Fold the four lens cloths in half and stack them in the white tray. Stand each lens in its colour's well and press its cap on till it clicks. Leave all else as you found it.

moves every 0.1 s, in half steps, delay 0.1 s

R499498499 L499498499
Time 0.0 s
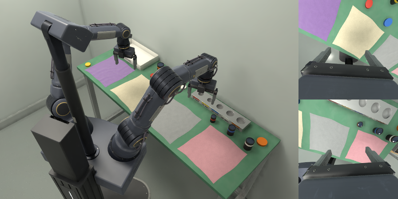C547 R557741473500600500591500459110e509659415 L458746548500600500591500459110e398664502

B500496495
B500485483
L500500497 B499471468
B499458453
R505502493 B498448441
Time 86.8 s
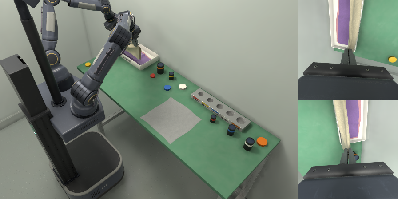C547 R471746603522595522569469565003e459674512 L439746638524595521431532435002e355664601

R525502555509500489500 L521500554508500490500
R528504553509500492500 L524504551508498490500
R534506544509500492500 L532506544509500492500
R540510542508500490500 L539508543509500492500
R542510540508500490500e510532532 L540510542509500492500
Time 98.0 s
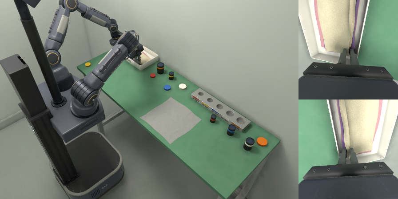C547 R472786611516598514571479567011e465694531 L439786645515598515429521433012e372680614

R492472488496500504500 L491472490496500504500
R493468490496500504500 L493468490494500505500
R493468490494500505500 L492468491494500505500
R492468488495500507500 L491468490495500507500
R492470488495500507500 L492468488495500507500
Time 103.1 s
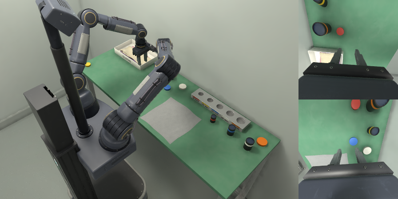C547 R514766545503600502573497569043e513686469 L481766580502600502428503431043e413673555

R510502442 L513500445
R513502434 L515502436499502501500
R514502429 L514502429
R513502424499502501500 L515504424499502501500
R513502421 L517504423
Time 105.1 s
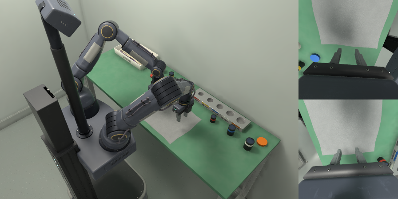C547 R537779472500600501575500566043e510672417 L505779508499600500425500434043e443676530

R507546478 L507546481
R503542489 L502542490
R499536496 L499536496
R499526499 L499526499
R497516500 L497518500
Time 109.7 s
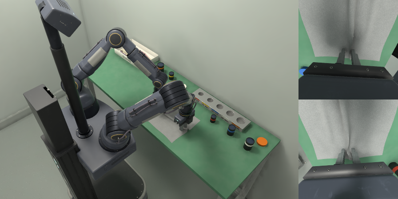C547 R538794468500600500575500566020e517678419 L507794504500600500425500434019e452684527

R497504500500500500492 L497504500500500500495
R497502500
hold
hold
hold
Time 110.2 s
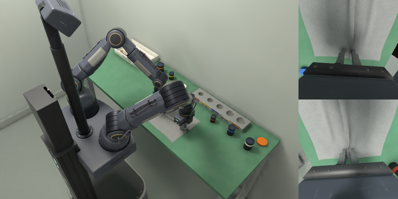C547 R538794468500600500575500566013e517678419 L507794504500600500425500434015e452684527

hold
R499504499500500500495 L499502501500498500493
L499502501500498500493
R499502499500502500495 L497504503500500500503
hold
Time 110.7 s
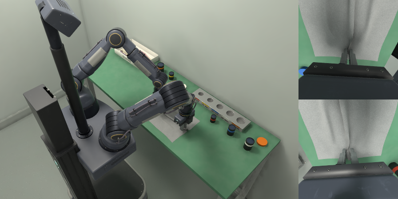C547 R538794468500600500575500566013e517678419 L507794504500600500425500434006e452684527

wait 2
L497502503500500500495
R497504500
L499504501
hold
R497502500
hold
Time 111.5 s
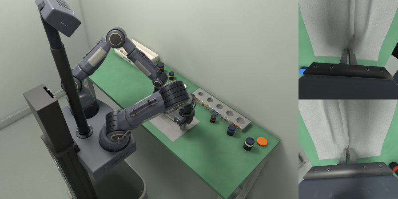C547 R538794468500600500575500566008e517678419 L507794504500600500425500434002e452684527

R499502499500500500495
hold
R497504500 L497502503
hold
hold
R497502497 L498504504
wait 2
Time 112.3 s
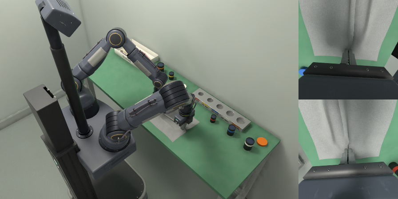C547 R538794469500600500575500566002e517678419 L507794504500600500425500434002e452684527

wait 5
R497498500 L497498503
R497490500 L497492503501500499500
R499480499 L499480501
R497468497 L497470500
R496460498 L497460500
R497454500 L497454500
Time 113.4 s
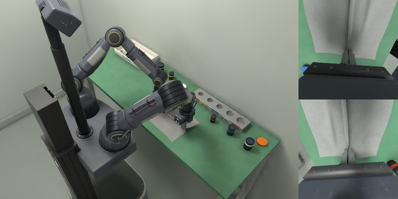C547 R538790468500600500575500566002e515676418 L507790504500600500425500434002e450682527

R499452501 L497452500
R497450500 L499450501
R497448500 L499450501500498500500
R497450500 L499450501
R497450500 L497448500
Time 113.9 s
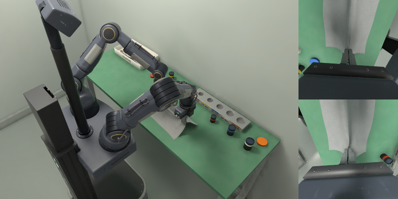C547 R538776468500600500575500566002e506669414 L507777505500600500425500434002e444676527

R497450503 L496450501
R497450505499498499500 L496450504
R495450510 L495452507
R495450512 L495450510500498500500
R495450512500498500500 L494452511
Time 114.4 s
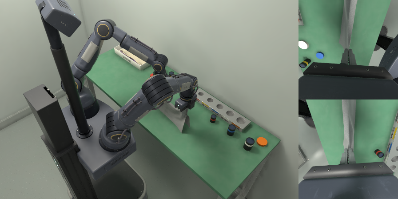C547 R538765469500600500575500567002e501666413 L507765505500600500425500434002e439672528

R494454514 L492452512500498500500
R495454515500498500500 L492456512500498500500
R495460512 L492462512
R495468510500498500500 L494468508500498500500
R497478508 L495476507
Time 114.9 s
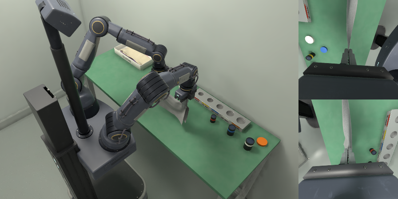C547 R537752473500600500574500568002e496663413 L505752509500600500427500432002e433668529

R497484505 L496486504
L497492503
hold
hold
hold
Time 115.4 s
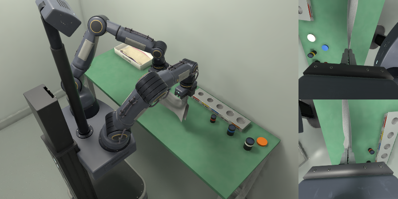C547 R537749474500600500573500568002e496663413 L505749509500600500427500432002e433668529

hold
hold
hold
hold
hold
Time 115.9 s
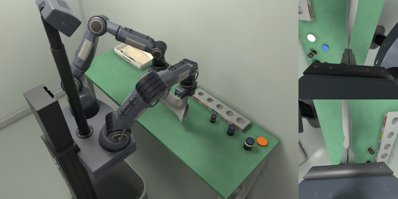C547 R537749474500600500573500568002e496663413 L505749509500600500427500432002e433668529

hold
hold
hold
hold
hold
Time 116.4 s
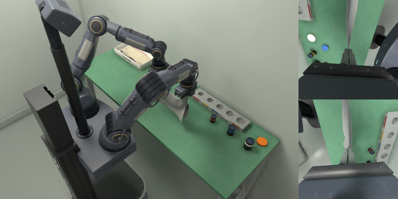C547 R537749474500600500573500568002e496663413 L505749509500600500427500432002e433668529

hold
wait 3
B500505500
B500515500
B500527500
B500539500
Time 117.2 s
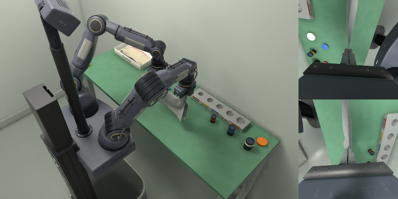C547 R535750477500600500573500568002e494663415 L503749512500600501427500432002e431668531

B500550500
B501558499
B501561499
B500564500
B500564500
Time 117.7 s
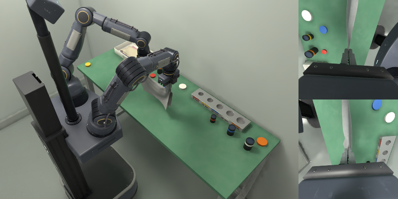C547 R515749499500600500573500568002e476663435 L483749534500600500427500432002e413668551

B501562500
B501559499
B500551500
B500542500
B500530500
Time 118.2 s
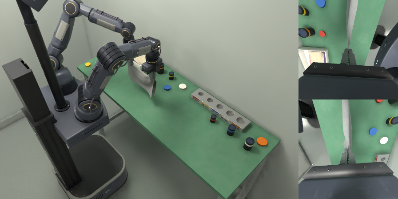C547 R493749523500600500573500568002e452663462 L461749559500600500427500432002e389668578

B500517500
hold
hold
hold
hold
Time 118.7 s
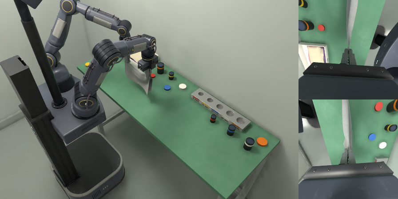C547 R491749526500600500573500568002e450663465 L459749561500600500427500432002e386668581

hold
hold
hold
hold
R496498504 L496498504
R494498508 L494498508
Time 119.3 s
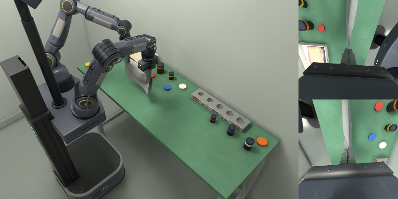C547 R491749526500600500573500568002e450663465 L459749561500600500427500432002e386668581

R491496514501500499500 L491498514501500499500
R488496519 L486496518
R485496522501500499500 L485496522501500499500
R484496527503500497500 L484496527501500499500
R483494532 L483494532503500497500
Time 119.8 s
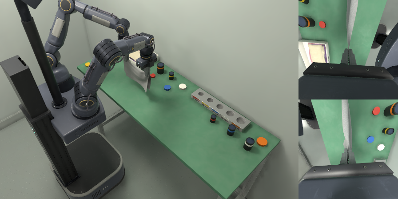C547 R488749531501600501573498568002e451663467 L456749567501600502427502432002e383666583

R480494537503500497500 L480494537
R476494543502500496500 L475494541503500497500
R475494547503500495500 L473494545503500495500
R473492551504500496500 L473492551503500495500
R472492555504500496500 L470492554504500496500
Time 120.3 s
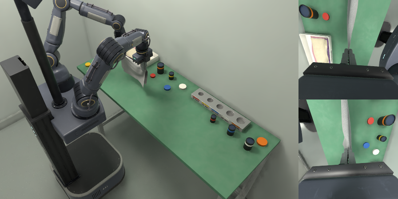C547 R484748542504600503573495568002e453664470 L451748577504600504427506432002e376664586

R472492555504498496500 L469492555
R472492555504498496500 L470492556504500496500
R470492556504500496500 L469492558504500496500
R469492558504500496500 L470492556504500496500
R470492556504500496500 L472492555504498496500
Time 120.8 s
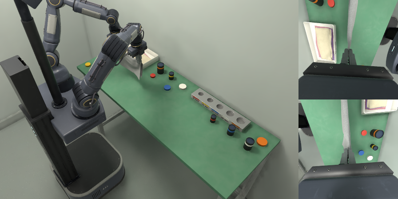C547 R476746557508599507573490568002e457666478 L444746592508599507427511432002e366662590

R472492555506500495500 L470492554504498496500
R472494555506500495500 L470494554504500496500
R472494555504500496500 L471492558504500496500
R479492557504500496500 L477494558504500496500
R486494559506498495500 L484494557505500493500
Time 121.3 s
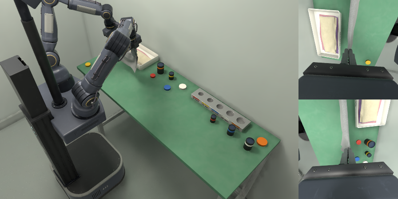C547 R470744572512599511572484567002e459667489 L437744607511599511428516432002e357661592

R494496559507498493500 L494496559506500492500
R501498561509500492500e510518544 L501496561509500492500
R508498563509500489500 L508498563510500491500
R511498563509500489500 L511498563510500491500
R512498564510500491500 L512500564510500491500
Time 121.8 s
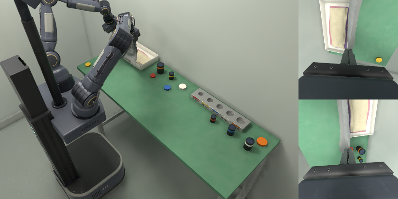C547 R470744589519597517570475567002e461671501 L437744624519597517430525434002e354661594

R512498564510500491500 L514498563509500489500
R512498562510500491500 L512498562508500490500
R512498562510500491500 L512498562509500492500
R515500559509500489500 L515500559510500491500
R521502556509500489500 L521502556509500489500
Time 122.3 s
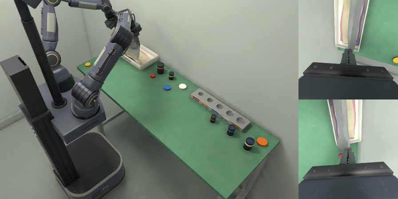C547 R473744606526593525568464564002e461676513 L441744641526593525432536436002e356664598

R527506554510500491500 L527506554509500489500
R534508547509500492500 L534508547509500492500
R542510543509500492500 L540510542509500492500
R544514543510500491500 L545514541509500492500
R543518539509500489500 L542518538510500491500
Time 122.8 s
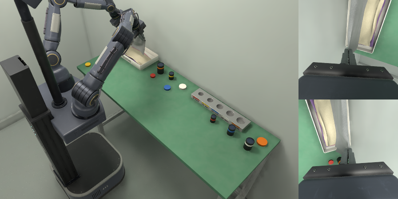C547 R483746620533589532565454561002e460682523 L450746655534589531435546439002e362668603

R539520535509500489500e510532526 L539520535509498489500
R533522527510498491500 L531522526509498489500
R527526521510498491500 L524524521510500491500
R518528514510500491500 L518526514510500491500
R511526509510500491500 L512526508509500489500
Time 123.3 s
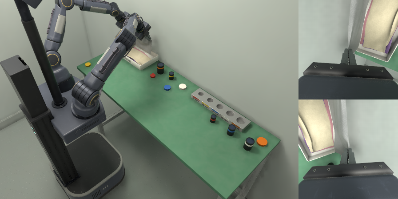C547 R492753629541582539560443557002e462689529 L459753663541582539440557443002e370674607

R508524506508500490500 L507524505510500491500
R507520505508500490500 L505520503509500492500
R503514503507500493500 L504514502507500493500
R503510500506498495500 L503510500505500493500
R503506500504500496500 L500508500504500496500
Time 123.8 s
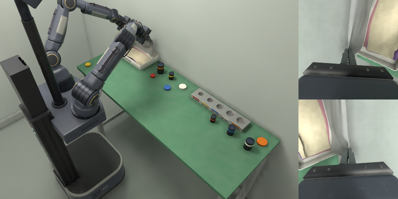C547 R494759631547576545555435553002e462689530 L461759665548576545445566448002e374675606

R501506499503500497500 L500504500503500497500
L501502499
R499498499501500499500
hold
L499496499
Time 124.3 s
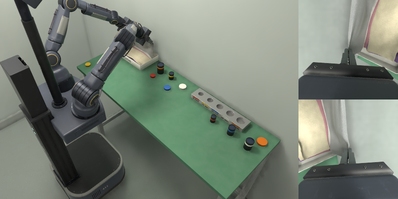C547 R494760631548574546554433551002e461689530 L462760665548575546446567449002e375675605

R500498497
hold
R502498496
R502498496 L500498497
hold
hold
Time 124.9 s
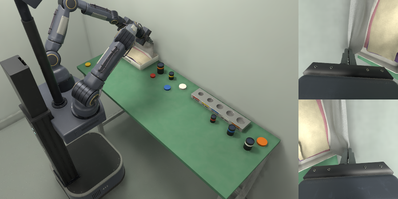C547 R495760631548574546554433551002e462689530 L462760665548575546446567449002e375675605

hold
hold
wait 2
R499502496
R499504496 L497502497
R499504496 L497506497
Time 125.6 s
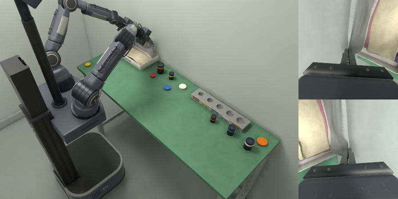C547 R495760631548574547554433551002e462689530 L462760665548575546446567449002e375675605

R496508496 L497508494
R496512496499500501500 L497510494
R496512496 L497512494
R496514493 L496516493499498501500
R492516491499500501500 L492518491
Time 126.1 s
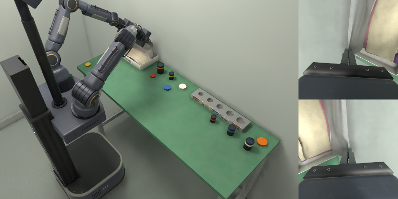C547 R494764630548575546554434552002e462690530 L461764664548575546446566448002e377675604

R489516488497502503500 L489516488497500503500
R485516486496502504500 L487514485497502505500
R484514485496500504500 L484514485497500505500
R482512483496500504500 L484512482496500504500
R484512482496500504500 L484512482496500504500
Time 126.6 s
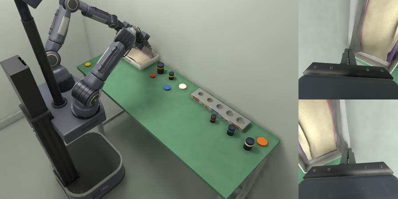C547 R491768627546578543556437554002e462690530 L458768662545578544444563446002e377675604

R482514483497500505500 L482514483496500504500
R482514483498500504500 L484514485497500503500
R482514483497500503500 L482512483497500503500
R482512483497500503500 L484512482497500503500
R484512482497500503500 L484512485497500503500
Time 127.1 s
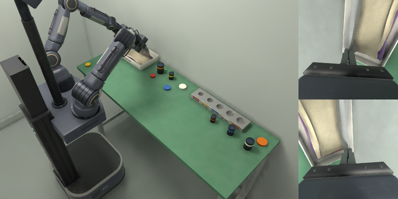C547 R487772623543581541558441556002e462689530 L454772658543580541442559444002e376674604

R484514482497500503500 L484514485498500504500
R484514485497500503500 L484514485498500504500
R484514485497500503500 L482514483497500503500
R484514485497500503500 L484512485497500503500
R482514483496500504500e507506499 L484514485496500504500
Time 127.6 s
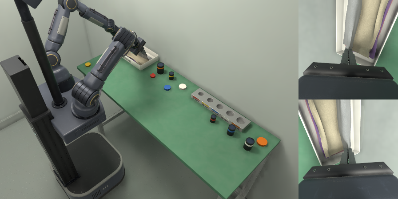C547 R482776620541583538560444557002e461688529 L450776654541583539440556443002e376673603

R484514482 L485514484496502504500
R484514482497500505500 L484514482496500504500
R484514485497500505500 L482514483497500503500
R484514485496500504500 L482516483497500503500
R482516483496500504500 L484514485497500505500
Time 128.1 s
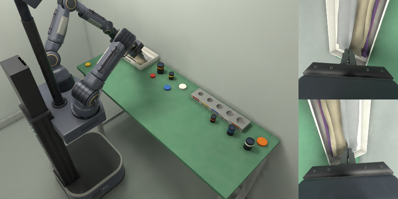C547 R478781615537586535562449559002e462688529 L445780650538585536438552441002e375673603

R482514483 L485514484497500505500
R487512485497500503500 L487512485496500504500
R488510487496500504500 L486510488497500503500
R488508489 L486508488497500503500
R489506491497500503500 L489506488497500503500
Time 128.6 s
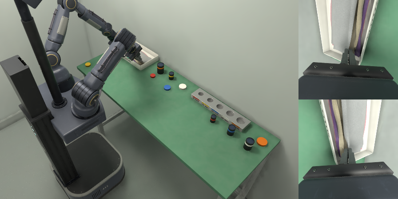C547 R475784612535588533564452561002e462688529 L442784647535588533436548440002e375673603

R492504491497500503500 L492506491497500503500
R493504493 L495504494
R495504494 L496502496499500501500
L496500496
hold
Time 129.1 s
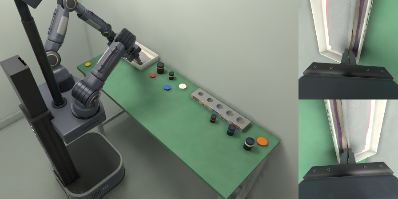C547 R473785611534589531564454561002e462688529 L440785646533589531436546439002e375674604

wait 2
R500498497500500500515 L500498497500500500514
R500498497500500500510 L500498497500500500510
hold
R499498499
hold
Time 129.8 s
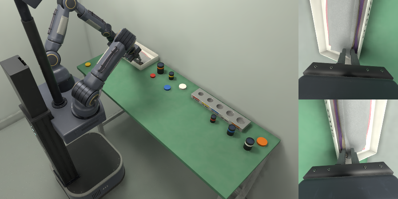C547 R473785611533589531564454561017e462688529 L440785645533589531435545439015e375674604

hold
hold
hold
R499496499500500503500 L499496499
R497494497 L497494497500500503500
R496490493497502503500 L495488494497500505500
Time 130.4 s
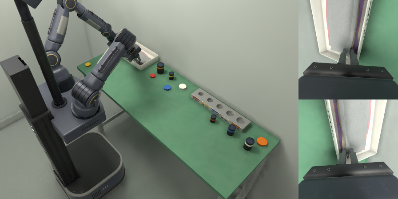C547 R473785611532589531565455561012e463688528 L440785645532589531435545439012e374673604

R493484493494502505500 L493484493495500507500
R493478493492500510500 L492480494494500508500
R492476491491500511500 L492478491491500508500
R492478491491500511500 L492476491490500509500
R490478492491500511500 L492476491488500511500
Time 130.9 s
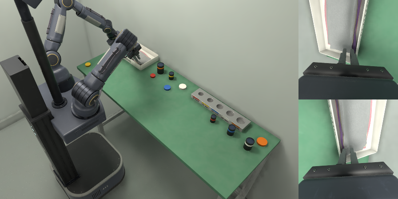C547 R471780609526593525568464563012e464688526 L438781644527593526433537436012e370673606

R493478493490500509500 L493478493489500512500
R495478494490500509500 L495478494491500511500
R495480494489500512500 L496478493491500511500
R497480494489500512500 L496480496490500509500
R496478496490500509500 L497480494490500509500
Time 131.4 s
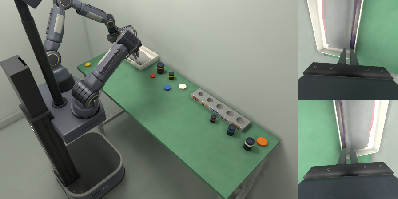C547 R470775608516597516571477566012e465689526 L437775643517597517429523433012e367673608

R496478496490500509500 L496480496491500511500
R496480496491500511500 L496480496491500511500
R496482496492500510500 L497482494491500508500
R496486496493500507500 L496486496493500507500
R497490497496500504500 L497490497494500505500
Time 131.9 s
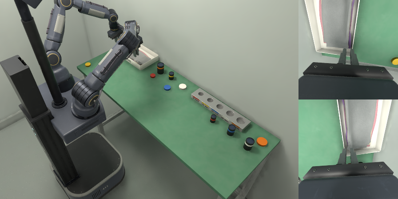C547 R469770607508599508573489568012e466691527 L436770642508599508428512432012e368675609

R499494499 L499494499
R500496497
R499496499500500500500
R499498499
L500498497
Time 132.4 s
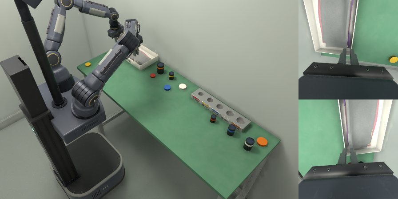C547 R469769607506600506573491568012e466691527 L436769642506600506428509432012e368675609

hold
hold
hold
L500498497
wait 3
R500500497 L495498497500498500540
L489498494499496501540
R500500497499500501500 L482498492497492503540
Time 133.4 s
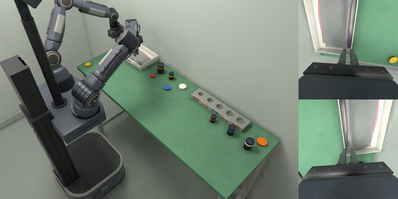C547 R469769607506600506573491568012e466691528 L436769641506600506428509431012e368675609

R501502499 L476498492497490503540
R503504500 L469496490496486504531
R501504499 L464494487496482504500
R501504499499500501500 L458496484494480505500
R503506500 L454496482494478505500
